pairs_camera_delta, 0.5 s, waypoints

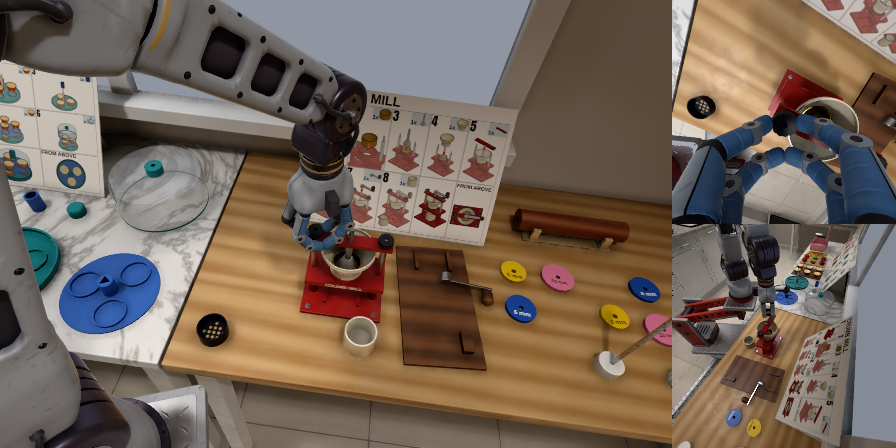R -28 20 669, -6 66 75, 93 -24 29, 21, tips 19 -17 147, 18 19 146, -18 7 143, -18 -6 143. Base. Camera 708, 7 -66 -75

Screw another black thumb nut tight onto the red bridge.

position x=-18 y=-4 z=+1 rotation rx=-4.3 ry=+43.7 rz=+49.8 grip=-15 thumb thumb_x=+0 thumb_y=+8 thumb_z=-3 index index_x=+0 index_y=-11 index_z=-3 middle middle_x=+0 middle_y=+2 middle_z=+1 ring ring_x=+0 ring_y=-1 ring_z=+0 | base forward=+0 left=-1 turn_left=+0.0
